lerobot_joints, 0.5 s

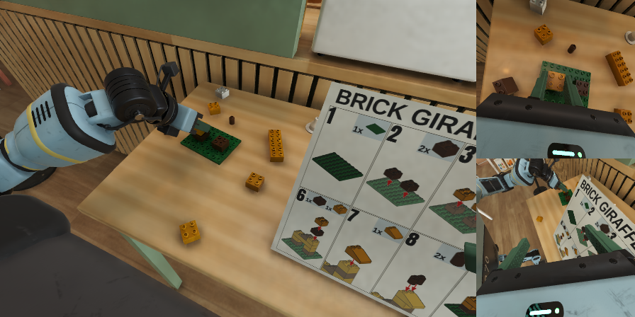R joints 87 38 -14 137 -82 90 8, 382 -114 275, 20 79 -57, 97 -25 -1, 110. L joints 65 57 -31 119 -132 72 35, 572 307 46, 63 -16 -76, -16 -98 7, 31. Torso joints 319. Base. Camera 212 32 436, 59 27 -76, 42 -91 0
{"right_j1.pos": 86.9, "right_j2.pos": 37.8, "right_j3.pos": -14.4, "right_j4.pos": 137.2, "right_j5.pos": -81.9, "right_j6.pos": 90.1, "right_j7.pos": 8.5, "right_grip.pos": 100, "left_j1.pos": 65.2, "left_j2.pos": 56.6, "left_j3.pos": -30.9, "left_j4.pos": 118.6, "left_j5.pos": -131.7, "left_j6.pos": 71.9, "left_j7.pos": 35.0, "left_grip.pos": 28, "t1.pos": 319.3, "forward.pos": 0.0, "left.pos": 0.0, "turn_left.pos": 0.0}

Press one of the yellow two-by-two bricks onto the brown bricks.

{"right_j1.pos": 87.0, "right_j2.pos": 37.8, "right_j3.pos": -14.5, "right_j4.pos": 137.1, "right_j5.pos": -81.9, "right_j6.pos": 90.2, "right_j7.pos": 8.5, "right_grip.pos": 100, "left_j1.pos": 65.0, "left_j2.pos": 55.8, "left_j3.pos": -33.1, "left_j4.pos": 121.3, "left_j5.pos": -139.3, "left_j6.pos": 74.4, "left_j7.pos": 35.5, "left_grip.pos": 19, "t1.pos": 319.3, "forward.pos": 0.2, "left.pos": 0.2, "turn_left.pos": 0.0}
